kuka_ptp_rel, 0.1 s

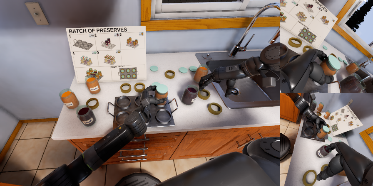R joints 44 109 -62 110 131 -46 -60, 304 -463 136, 1 -1 -100, 71 70 0, 92, tips 15 -7 124, 24 100 126, 6 101 126, -10 41 65, -21 40 59. L joints 31 -2 -71 87 -26 -36 136, 416 -266 70, 15 -95 -27, -99 -16 0, 59, tips 15 -9 125, 24 -83 125, 6 -83 125, -10 -42 57, -21 -41 52. Torso joints 388. Base. Head -20 50. Camera 62 -31 566, 61 -22 -76, -34 -94 0

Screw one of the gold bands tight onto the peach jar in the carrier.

R: PTP_REL {A1 0.49, A2 -1.61, A3 -2.45, A4 -3.59, A5 1.62, A6 -2.98, A7 -6.71}
R: GRIP(92.0)
L: GRIP(44.1)
L: SET_ring({ring_x -0.9, ring_y -0.8, ring_z -0.4})
L: SET_little({little_x -0.3, little_y -0.8, little_z -0.9})
